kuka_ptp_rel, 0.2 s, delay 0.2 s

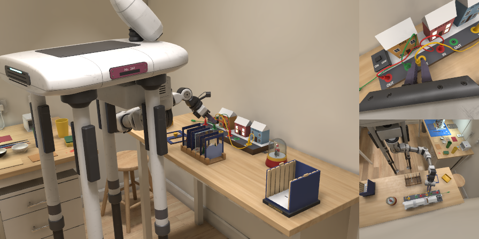R joints -87 70 81 107 98 61 12, 777 201 93, 61 -32 -72, -46 -89 0, 11. Torso joints 616. Base. Camera -664 -1158 787, 63 71 -33, 74 -67 -3

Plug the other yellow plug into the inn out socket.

PTP_REL {A1 0.05, A2 -0.01, A3 0.02, A4 -0.12, A5 -0.02, A6 -0.04, A7 0.07}
GRIP(0.0)
